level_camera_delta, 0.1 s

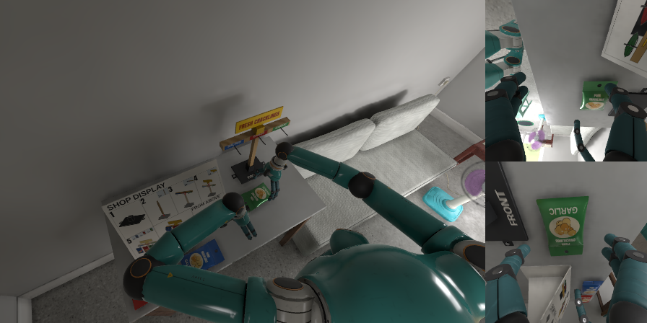R 173 875 487, -21 97 -16, 55 -2 -83, 114, tips 0 -66 145, 12 66 147, -12 65 147. L 82 862 317, 24 96 11, -48 2 88, 121, tips 0 70 145, 12 -68 146, -12 -69 146. Base. Camera 968, 7 81 58, 100 -9 0

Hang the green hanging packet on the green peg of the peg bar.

R497529500500500500494t500503500i500496500m500496500 L500500500500500500501t500500500i500500500m500500501 B500500500
